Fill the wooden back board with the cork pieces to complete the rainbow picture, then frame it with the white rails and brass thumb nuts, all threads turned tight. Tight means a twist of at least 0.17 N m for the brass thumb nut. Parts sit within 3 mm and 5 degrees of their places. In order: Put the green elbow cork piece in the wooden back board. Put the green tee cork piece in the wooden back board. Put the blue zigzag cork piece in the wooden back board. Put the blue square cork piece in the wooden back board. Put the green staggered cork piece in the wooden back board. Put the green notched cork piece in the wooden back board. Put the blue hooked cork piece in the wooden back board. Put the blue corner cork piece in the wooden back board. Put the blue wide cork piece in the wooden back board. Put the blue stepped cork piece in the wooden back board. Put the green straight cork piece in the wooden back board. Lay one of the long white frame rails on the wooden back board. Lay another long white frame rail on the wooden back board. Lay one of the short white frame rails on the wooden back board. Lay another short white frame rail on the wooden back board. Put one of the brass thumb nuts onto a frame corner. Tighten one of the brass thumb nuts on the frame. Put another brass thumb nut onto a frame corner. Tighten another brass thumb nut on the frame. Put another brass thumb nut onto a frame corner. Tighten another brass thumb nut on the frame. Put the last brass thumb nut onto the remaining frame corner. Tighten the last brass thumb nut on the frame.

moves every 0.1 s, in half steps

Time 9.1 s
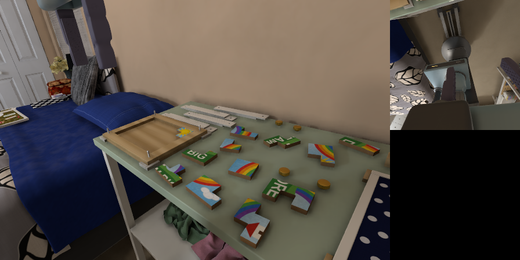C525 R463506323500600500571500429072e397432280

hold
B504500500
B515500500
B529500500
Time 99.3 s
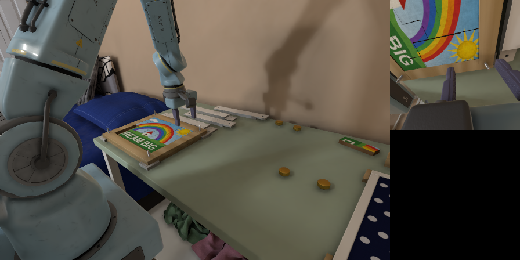C525 R480569413500600501569500572063e474451365

R530478492500502500500
R555480481500504500500
R576488471500504500500
R597496464500506500500
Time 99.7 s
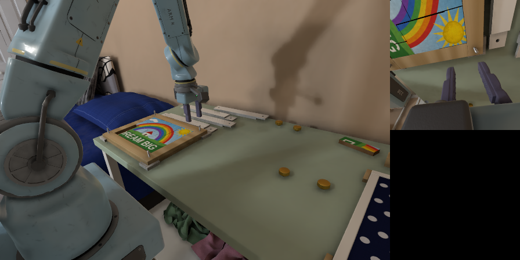C525 R489566411500600501571499571037e479450360

R612500463500508500500
R618500460500508500500
R616500460500508500500
R616500460500510500500
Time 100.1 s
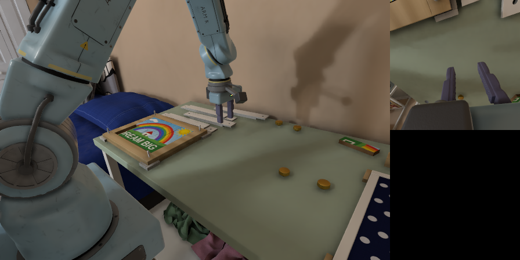C525 R517565402500600501575500566036e490454352

R618500460500510500500
R618500460500510500500
R616500460500510500500
R616502460500510500500
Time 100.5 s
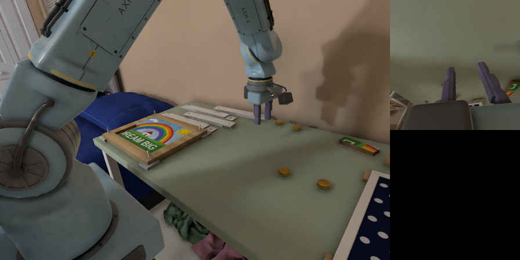C525 R543565393500600501580500560036e502461346

R615502462500510500500
R616500460499510497500
R618500460499510497500
R615500462500510500500
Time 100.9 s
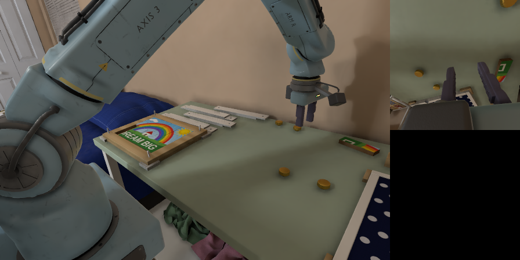C525 R569565384500600500584500553036e513471342

R615502462500508500500
R610504464501508498500
R602508468501506498500
R588516471500504500500
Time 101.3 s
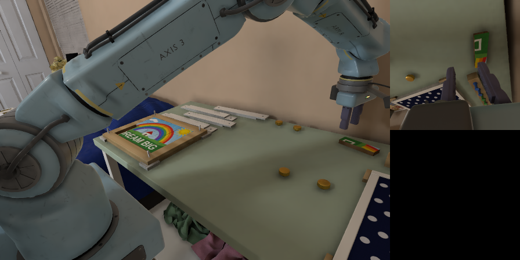C525 R593567376500600500588500548036e524487340

R574528477500504500500
R550536485
R528536493501502498500
R511524498
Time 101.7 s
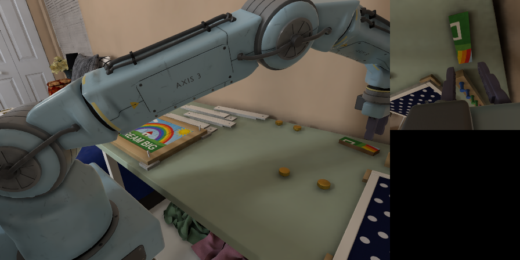C525 R605574372500600500589500546036e531504342

hold
hold
hold
hold
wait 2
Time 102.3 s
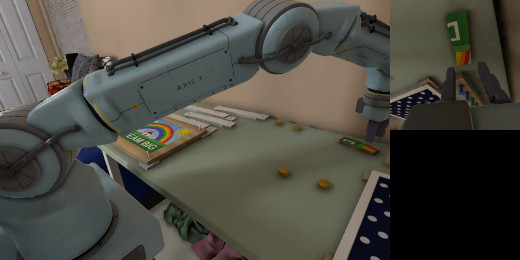C525 R605575372500600501589500546036e531504342

hold
R500510500
R499520502
R499528502
R500528500
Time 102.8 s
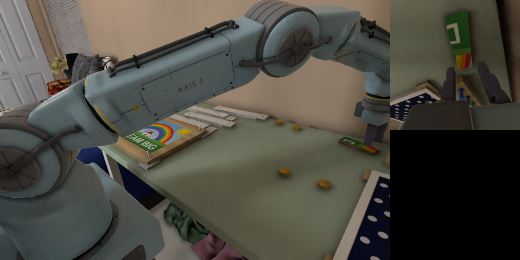C525 R605578372500600501589500546036e531506342

R500524500
R500518500
R500510500
R500506500500500500487
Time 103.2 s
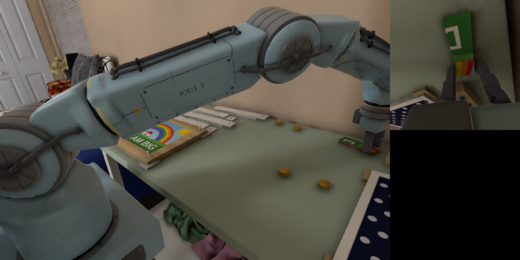C525 R605582372500600501589500546036e532508342

R502502501
hold
hold
hold
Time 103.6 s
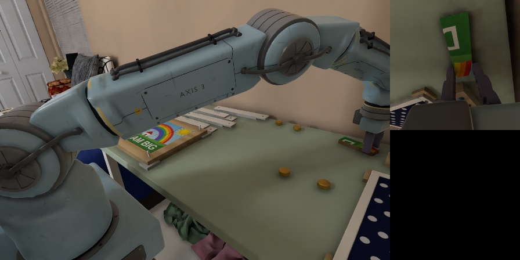C525 R605583372500600501589500546028e532509342

R500500500500500500492
hold
hold
R500484500
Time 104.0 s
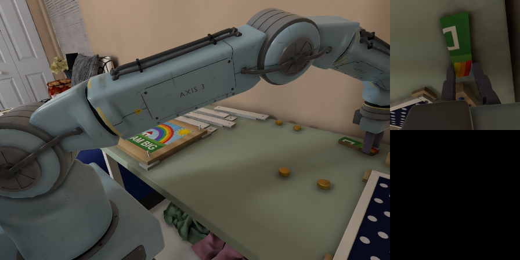C525 R605583372500600501589500546028e532509342

R497464501500498500500
R485444505500494500500
R468436512500488500500
R444446521500484500500
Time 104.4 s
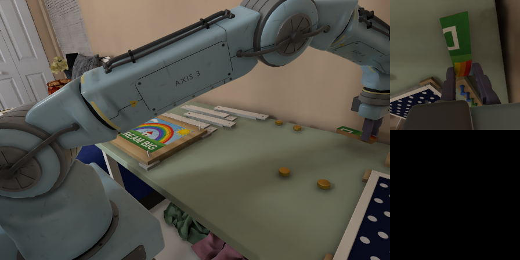C525 R602572374500600501586499550028e529499342

R424462529500482500500
R410474534500478500500
R397484540499474502500
R385492545499470502500
